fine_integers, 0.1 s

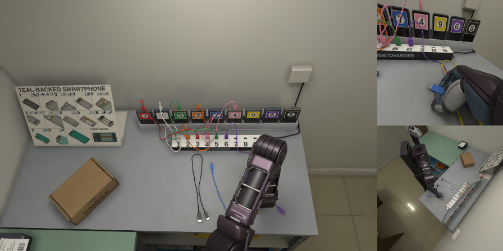R 205 -489 -1, 53 10 -84, 18 -98 0, 6, tips 15 26 91, 15 53 92, 5 37 62, -8 34 55, -18 33 50. Base. Camera -9 -29 1240, 40 -34 -85, -75 -66 -8
20480,-48906,-135,-29533,-2700,-8718,620,1489,2596,9070,1513,5254,9190,545,3697,6192,-838,3383,5538,-1807,3292,5031,0,0,0

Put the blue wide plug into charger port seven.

20414,-48928,613,-29499,-2676,-8761,374,1491,2649,9042,1513,4954,9090,545,3692,6175,-832,3388,5560,-1788,3293,5035,-1,3,0
